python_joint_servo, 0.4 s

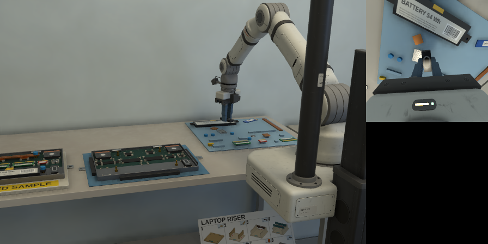R joints -4 52 80 1 48 -23, 699 49 884, 1 1 -100, 45 -89 0, 21. Torso joints 537. Base. Camera -994 756 1430, 91 -28 -30, -28 -96 1
arm.servo_j([-0.074, 0.902, 1.398, 0.010, 0.830, -0.397])
arm.gripper.move(0.021)
torso.move(0.537)
base.move(0.000, 0.000, 0.000)

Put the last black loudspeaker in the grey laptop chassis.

arm.servo_j([-0.220, 0.808, 1.550, 0.009, 0.775, -0.185])
arm.gripper.move(0.015)
